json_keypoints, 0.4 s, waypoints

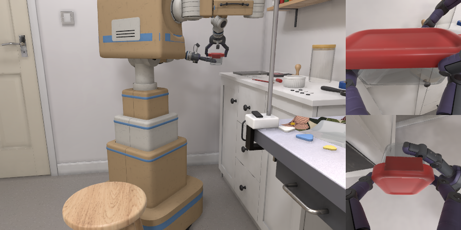R 461 -169 931, 55 35 -76, -49 87 4, 91, tips 0 -55 146, 0 53 147. L 497 -139 892, 47 -86 -20, -88 -48 0, 126, tips 0 78 143, 0 -82 141. Camera -1031 -978 979, 77 59 -24, 61 -79 -2
{"right": {"points": [395.5, -210.7, 1022.6, 488.6, -216.8, 928.9, 433.8, -120.5, 933.8], "thumb": [0.0, -54.9, 146.0], "index": [0.0, 52.7, 146.9]}, "left": {"points": [440.5, -35.6, 916.9, 433.2, -173.8, 892.6, 561.1, -103.3, 892.4], "thumb": [0.0, 78.4, 143.1], "index": [0.0, -82.5, 141.2]}}

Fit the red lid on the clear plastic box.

{"right": {"points": [395.3, -210.8, 1023.1, 484.6, -210.0, 929.8, 436.9, -126.9, 934.1], "thumb": [0.0, -27.4, 144.3], "index": [0.0, 14.8, 142.0]}, "left": {"points": [440.9, -35.2, 914.7, 433.3, -173.3, 889.8, 561.3, -102.9, 889.3], "thumb": [0.0, 54.1, 150.4], "index": [0.0, -45.1, 151.3]}}
